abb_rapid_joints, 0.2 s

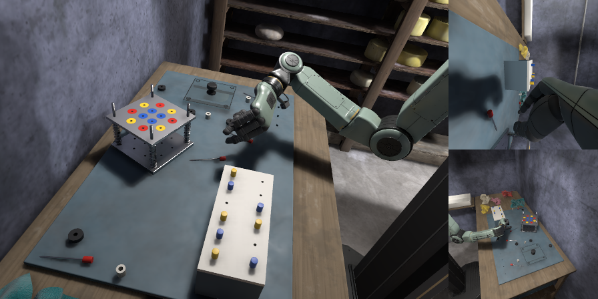R joints 24 6 103 67 -95 -130, 582 17 988, 74 31 -60, -29 95 14, 12, tips 20 34 149, 21 78 150, 8 53 90, -14 48 80. Torso joints 732. Base. Camera 547 664 1493, 5 -75 -66, -98 -17 12
MoveAbsJ [24.0,6.2,103.2,67.0,-95.0,-129.9], vmax, fine, tool0;
g_MoveTo 11.9;
Set_thumb [20.0,34.4,148.7];
Set_index [20.6,78.2,150.0];
Set_middle [8.1,52.7,89.8];
Set_ring [-13.6,48.3,79.5];
Set_torso [732.4];
Set_base [0.0,0.0,0.0];

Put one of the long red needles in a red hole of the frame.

MoveAbsJ [24.6,5.6,101.9,69.3,-94.4,-136.6], vmax, fine, tool0;
g_MoveTo 12.1;
Set_thumb [19.7,34.1,148.7];
Set_index [20.5,78.8,150.0];
Set_middle [7.3,52.7,89.4];
Set_ring [-13.6,48.4,80.0];
